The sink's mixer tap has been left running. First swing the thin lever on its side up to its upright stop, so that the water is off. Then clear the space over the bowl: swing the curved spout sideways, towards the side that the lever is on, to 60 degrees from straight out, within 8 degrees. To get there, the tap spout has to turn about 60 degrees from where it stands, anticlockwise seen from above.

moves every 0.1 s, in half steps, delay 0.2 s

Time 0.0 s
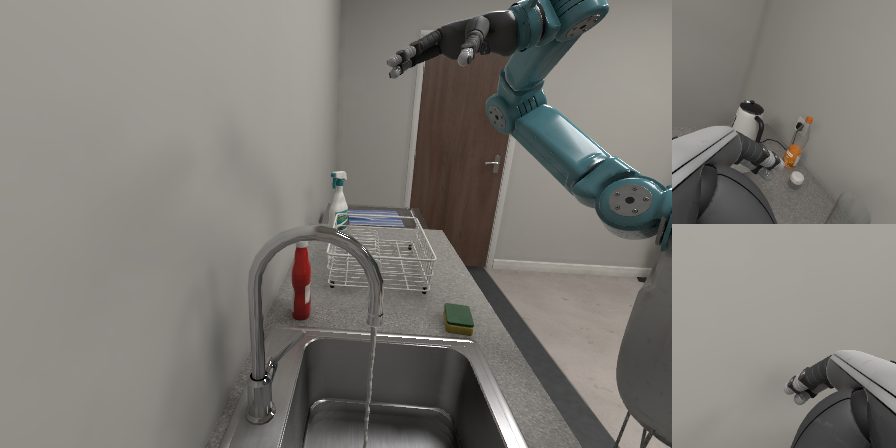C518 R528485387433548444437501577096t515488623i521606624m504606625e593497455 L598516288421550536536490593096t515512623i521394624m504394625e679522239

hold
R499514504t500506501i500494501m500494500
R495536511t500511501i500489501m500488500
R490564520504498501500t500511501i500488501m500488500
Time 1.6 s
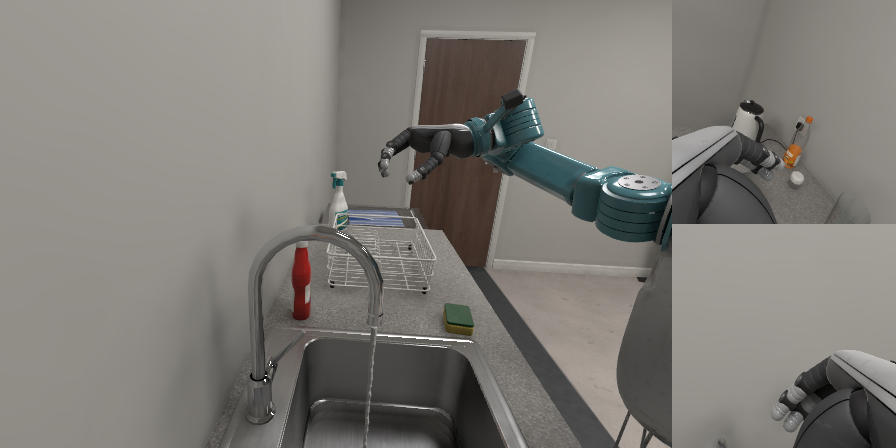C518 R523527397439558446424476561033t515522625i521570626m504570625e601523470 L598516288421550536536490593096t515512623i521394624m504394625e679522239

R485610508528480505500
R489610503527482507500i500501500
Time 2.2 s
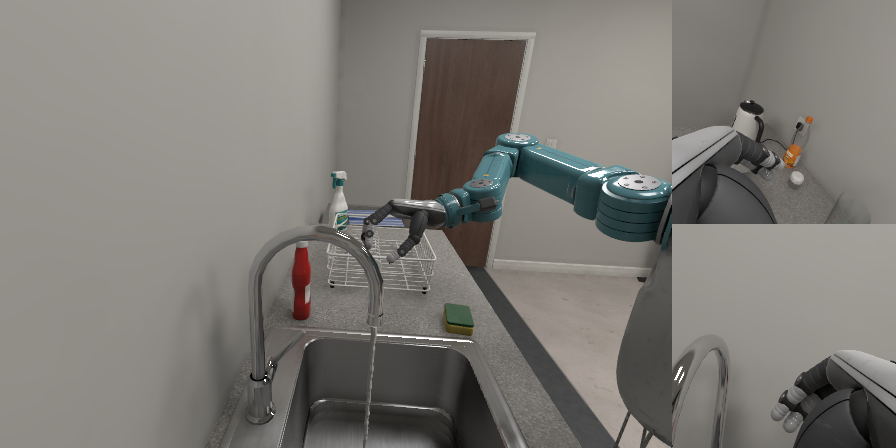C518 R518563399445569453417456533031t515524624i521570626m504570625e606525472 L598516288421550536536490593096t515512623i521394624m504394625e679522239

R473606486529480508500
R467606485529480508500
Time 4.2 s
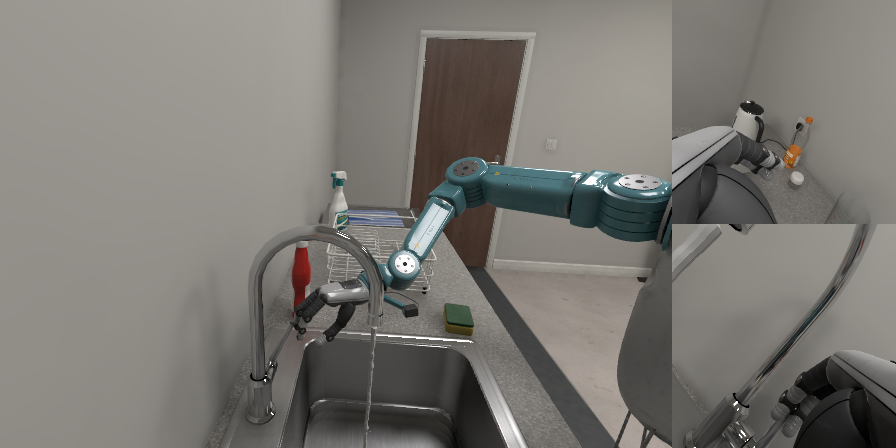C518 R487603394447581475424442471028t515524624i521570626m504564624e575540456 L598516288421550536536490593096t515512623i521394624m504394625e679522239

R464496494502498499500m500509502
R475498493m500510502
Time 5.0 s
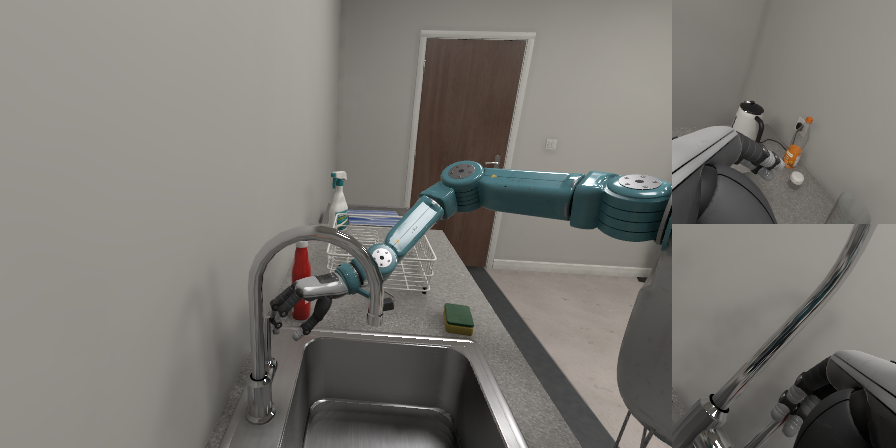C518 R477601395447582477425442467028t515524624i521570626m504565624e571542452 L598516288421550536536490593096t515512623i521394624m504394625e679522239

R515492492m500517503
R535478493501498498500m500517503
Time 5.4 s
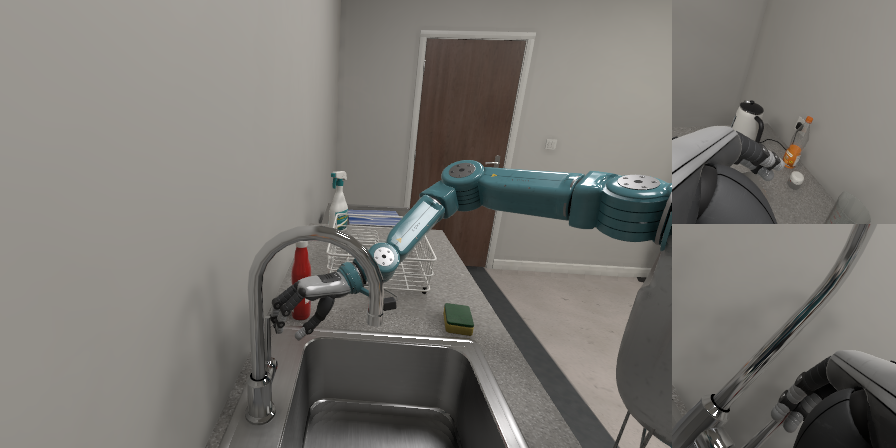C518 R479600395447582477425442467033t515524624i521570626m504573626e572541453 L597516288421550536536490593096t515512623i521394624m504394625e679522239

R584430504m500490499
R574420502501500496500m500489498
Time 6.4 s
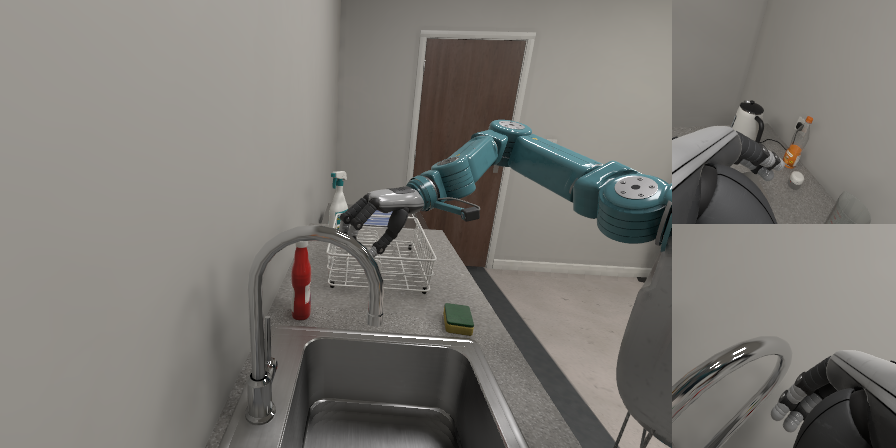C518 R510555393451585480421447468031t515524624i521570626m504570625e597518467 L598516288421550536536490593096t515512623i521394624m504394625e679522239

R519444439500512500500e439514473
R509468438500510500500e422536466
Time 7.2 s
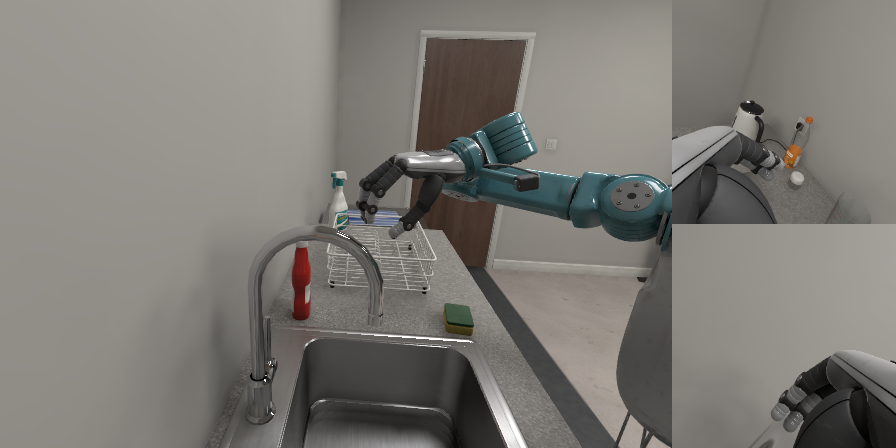C518 R514539372449585487417448480031t515524624i521570626m504570625e570537452 L598516288421550536536490593096t515512623i521394624m504394625e679522239

R494514469500506500500
R491522471499506502500
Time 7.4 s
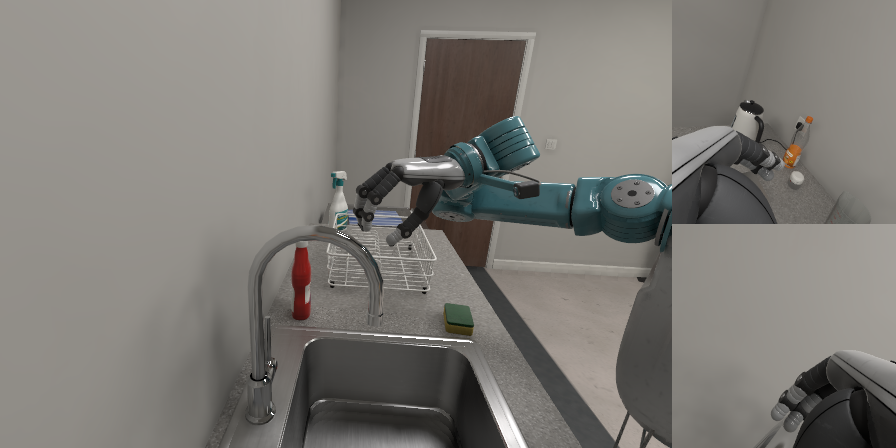C518 R513541369449585489417448482031t515524624i521570626m504570625e565547445 L597516288421550536536490593096t515512623i521394624m504394625e679522239

R488552476499510502500
R487576480500512500500
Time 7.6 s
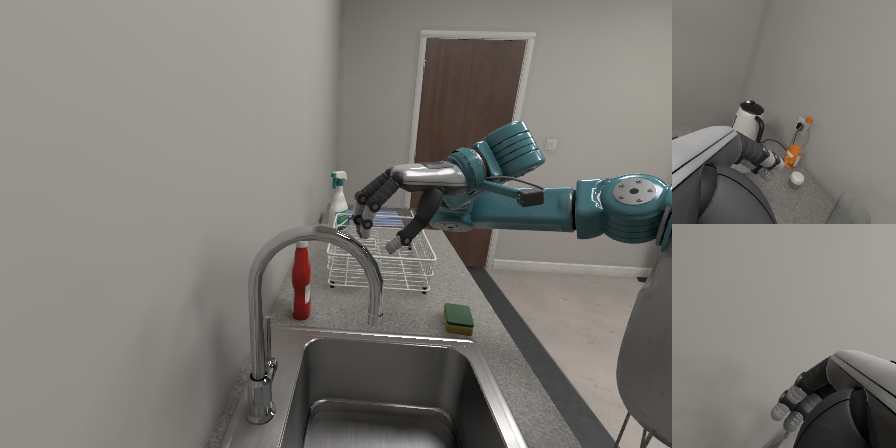C518 R513543366449585490416448484031t515524624i521570626m504570625e562551439 L598516288421550536536490593096t515512623i521394624m504394625e679522239

R491568489500510500500
R495546496500506500500
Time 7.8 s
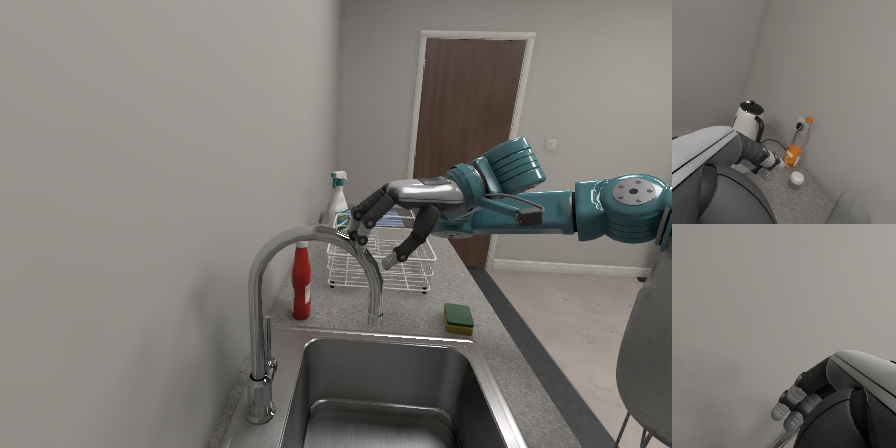C518 R511552363448585493416448488031t515524624i521570626m504570625e561557435 L598516288421550536536490593096t515512623i521394624m504394625e679522239

R498522499
hold
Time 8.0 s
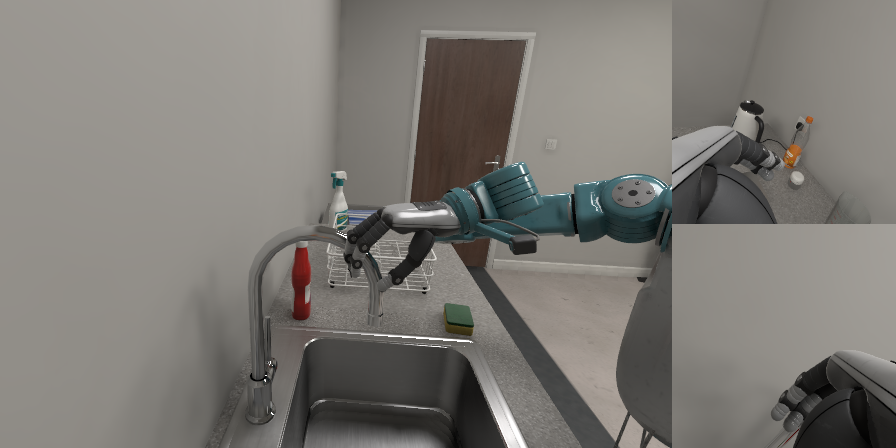C518 R510556362448585494415448490031t515524624i521570626m504570625e561558435 L598516288421550536536490593096t515512623i521394624m504394625e679522239

hold
R502500515500502500500
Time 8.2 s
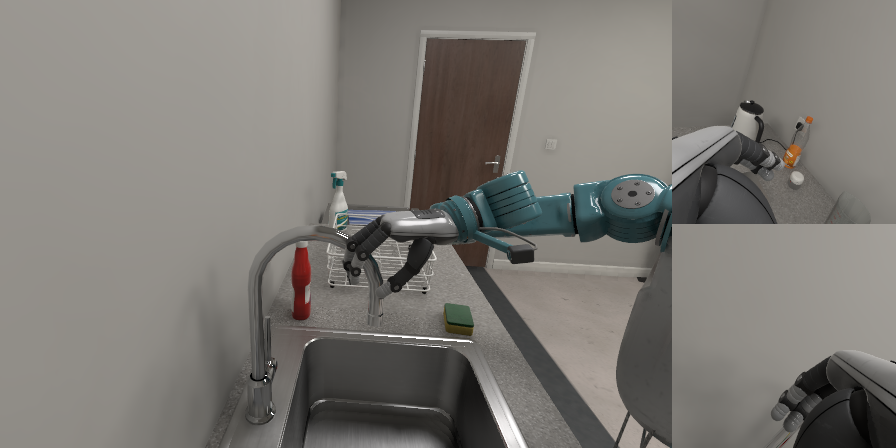C518 R510558362448585494415448490031t515524624i521570626m504570625e562559435 L598516288421550536536490593096t515512623i521394624m504394625e679522239

R504500532500504500500
R505498551499506502500
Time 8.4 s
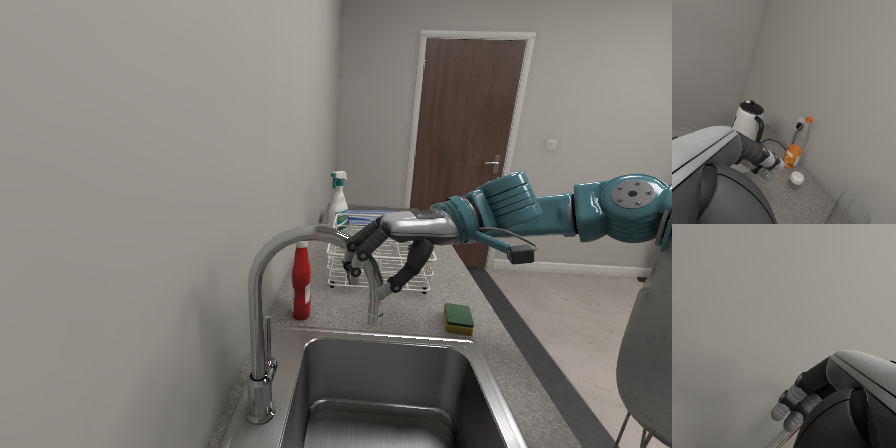C518 R510558362448585494415448490031t515524624i521570626m504570625e562559435 L598516288421550536536490593096t515512623i521394624m504394625e679522239

R506500562500506500500
R503498565500506500500
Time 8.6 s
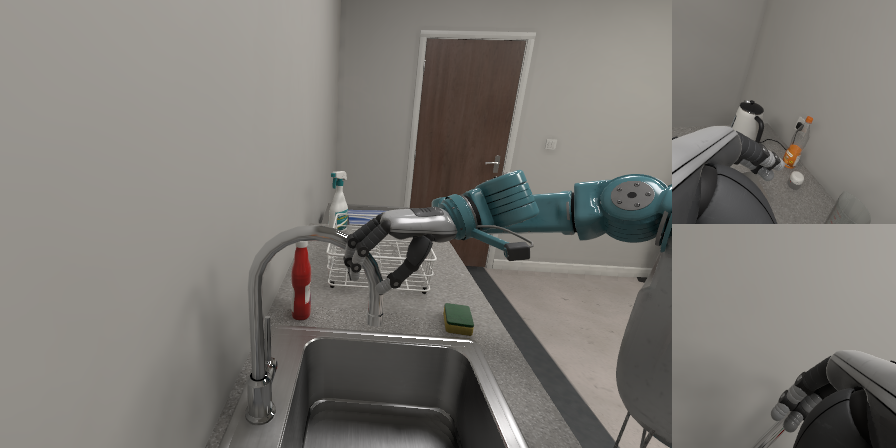C518 R511558367448585495415448492031t515524624i521570626m504570625e563557438 L598516288421550536536490593096t515512623i521394624m504394625e679522239

R501498563500504500500e559330566
R497498565500506500500
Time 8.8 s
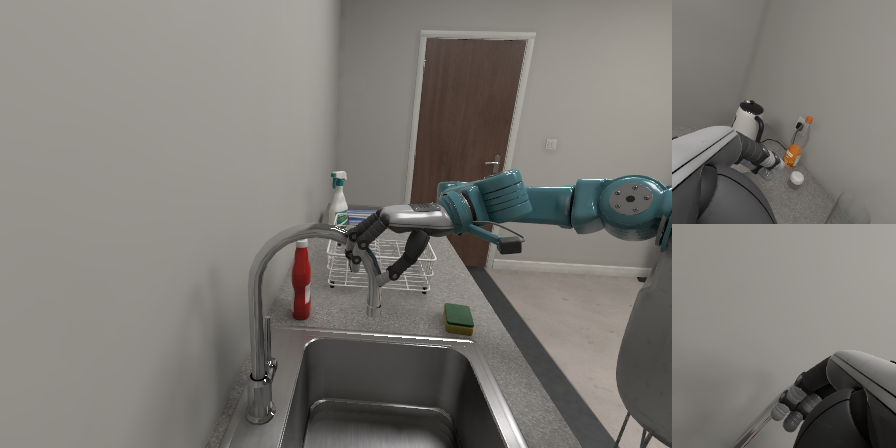C518 R511558374447585496415447494031t515524624i521570626m504570625e567550446 L598516288421550536536490593096t515512623i521394624m504394625e679522239

R485498577500508500500
R476500580500508500500
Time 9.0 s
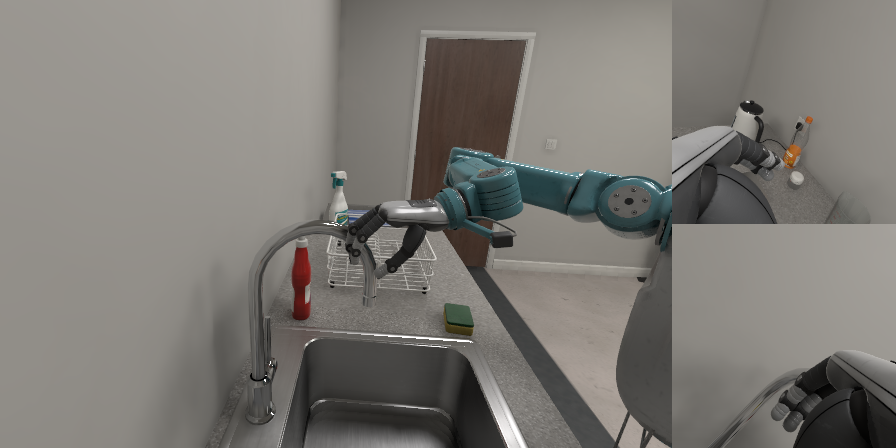C518 R511558380447585497416447495031t515524624i521570626m505570625e572532454 L598516288421550536536490593096t515512623i521394624m504394625e679522239

R466500578500508500500m499499500
R463500567500508500500
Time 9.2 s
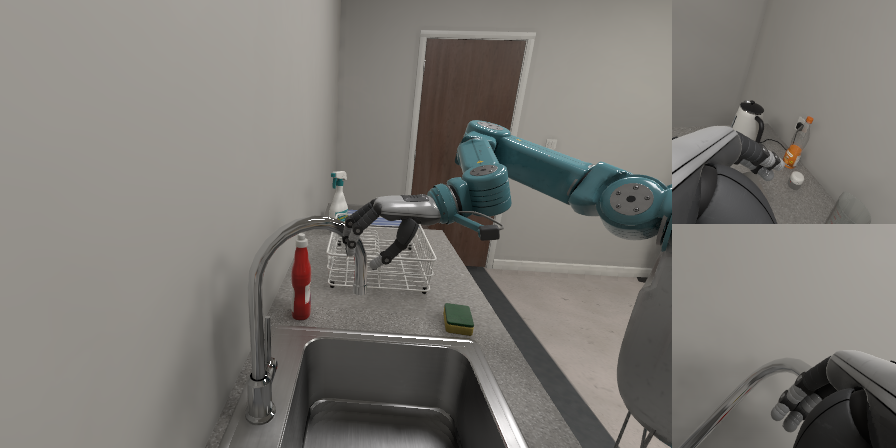C518 R509558388447585499415447497031t515524624i521570626m505570625e580518457 L598516288421550536536490593096t515512623i521394624m504394625e679522239

R465500551500506500500m499500500
R472500536500504500500
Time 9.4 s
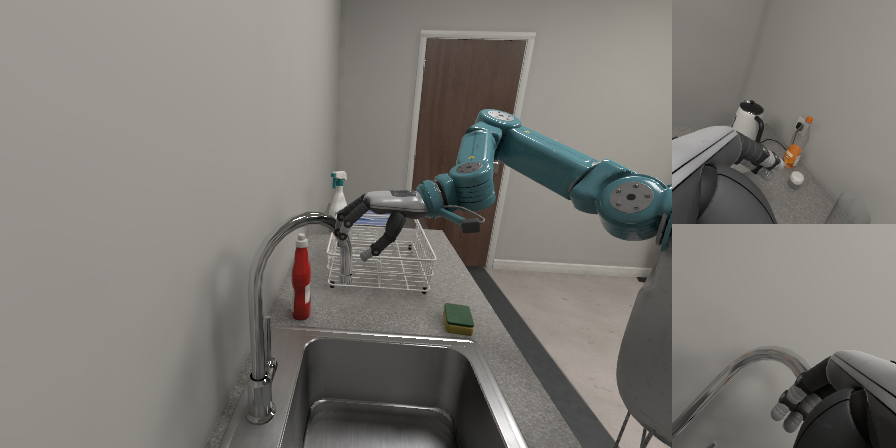C518 R506558396447585500415447500031t515524624i521570626m504569625e586513459 L598516288421550536536490593096t515512623i521394624m504394625e679522239

R479500525500504500500
R488500515
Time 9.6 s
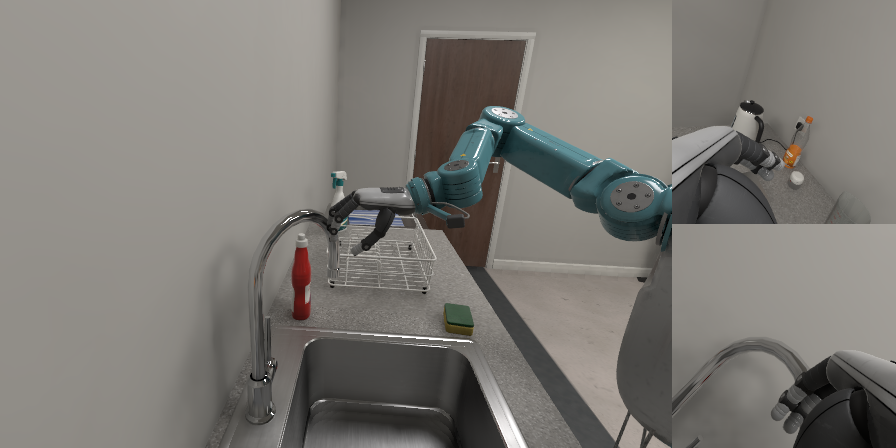C518 R502558401447585501415447501031t515524624i521570626m504569625e588511460 L598516288421550536536490593096t515512623i521394624m504394625e679522239

R494500507
Rm500502501
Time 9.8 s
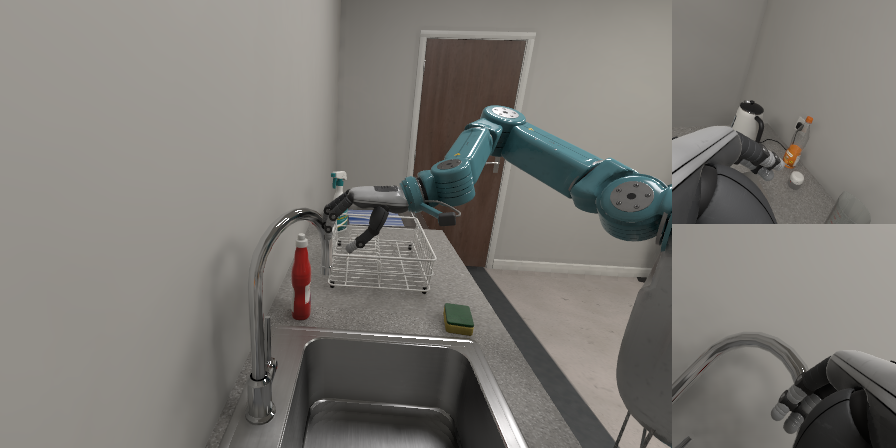C518 R500558404447585501415447502031t515524624i521570626m504569625e588511460 L598516288421550536536490593096t515512623i521394624m504394625e679522239

hold
hold
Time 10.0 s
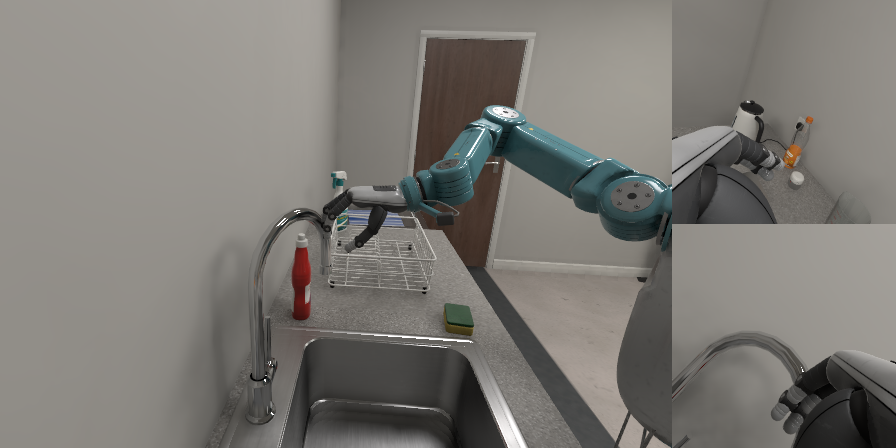C518 R500558404447585502415447502030t515524624i521570626m504568625e588511460 L598516288421550536536490593096t515512623i521394624m504394625e679522239

R514498494t500495500i500505500m500508501
R531492484500498500500t500490500i500510500m500515500
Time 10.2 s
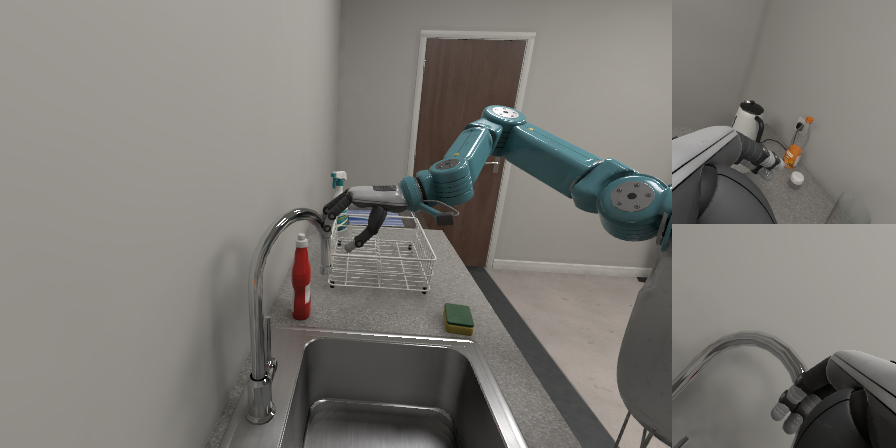C518 R500558404447585502415447502030t515524624i521570626m504568625e588511460 L598516288421550536536490593096t515512623i521394624m504394625e679522239

R551482473499496498500t500485500i500515500m500517499e515482498
R563474466t500483500i500517500m500516499e519474499
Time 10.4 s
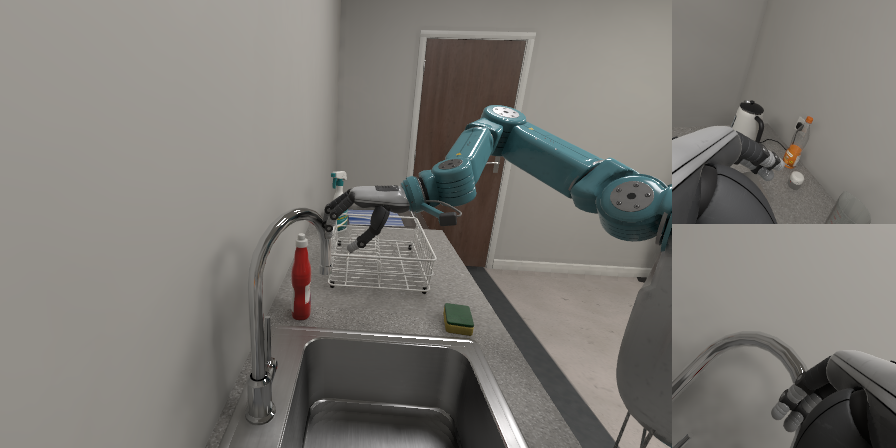C518 R502557403447585502416447502036t515521624i521573626m504573626e589511460 L597516288421550536536490593096t515512623i521394624m504394625e679522239

R568466465501496496500t500482500i500517500m500515500
R565458466501496496500t500483500i500517500m500516500
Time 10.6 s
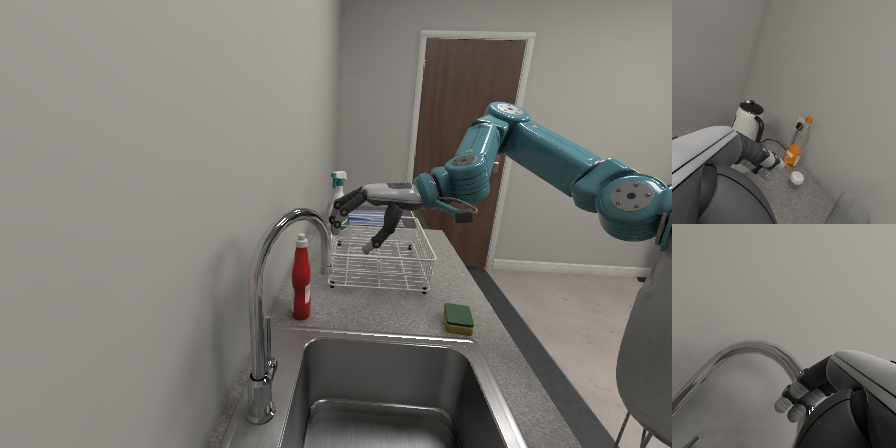C518 R508555400447585500415447501056t515512625i521582626m504585625e590509460 L598516288421550536536490593096t515512623i521394624m504394625e679522239

R560452471501496496500t500484498i500512499m500515500
R552452475499496496500i500508498
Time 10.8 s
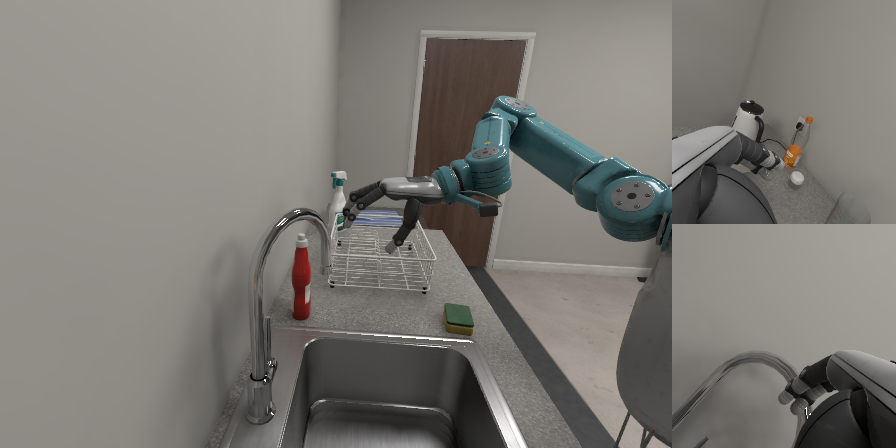C518 R515551396448585500415448500078t515501625i521594626m504594625e593506460 L598516288421550536536490593096t515512623i521394624m504394625e679522239

R538462483i500504499
R524476490501498498500
